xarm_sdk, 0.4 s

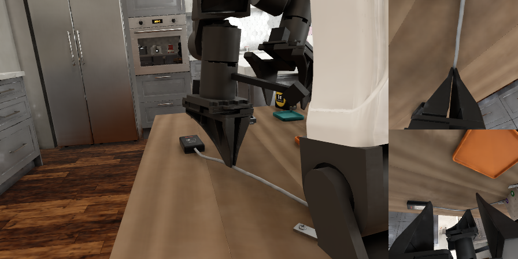R 237 -75 88, 12 45 -88, -97 26 0, 75. L 262 131 37, 10 8 -99, 36 92 11, 4. Camera 72 508 207, 54 -80 -27, -84 -54 -7
right.set_servo_cartesian([237.0, -74.5, 88.2, -179.9, 28.1, -105.1])
right.set_gripper_position(850)
left.set_servo_cartesian([261.7, 130.8, 36.7, 173.7, 3.7, 158.1])
left.set_gripper_position(41)

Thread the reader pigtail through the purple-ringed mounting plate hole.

right.set_servo_cartesian([237.3, -74.5, 88.4, -179.9, 28.1, -105.2])
left.set_servo_cartesian([259.7, 132.7, 38.4, 173.6, 3.3, 158.1])
left.set_gripper_position(0)
